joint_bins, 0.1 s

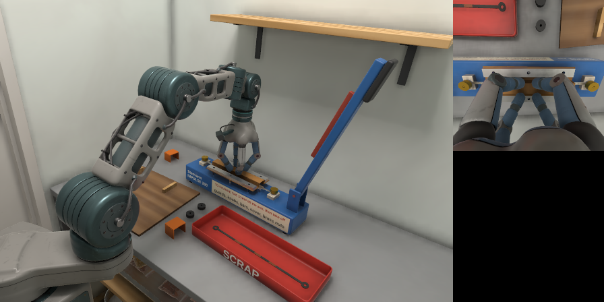R joints 41 -41 37 66 0 77 -42, 660 -109 112, 0 0 -100, 74 67 0, 28, tips 0 -23 157, 23 0 158, 0 24 158, -23 0 158. Torso joints 586. Base. Camera -69 -572 587, 74 51 -44, 60 -80 6

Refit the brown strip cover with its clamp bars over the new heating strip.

129 127 128 129 128 126 128 21 128 128 128 128 128 128 128 128 128 128 128 128 128 128 128 128
